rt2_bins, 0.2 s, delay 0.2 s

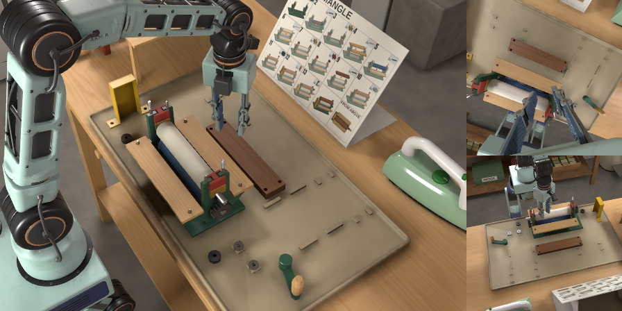R 470 19 245, 1 0 -100, 61 -79 1, 38. Base. Camera -9 -695 1112, 37 55 -75, 83 -56 0

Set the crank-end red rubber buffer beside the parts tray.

0 108 114 140 129 128 99 184 128 128 128
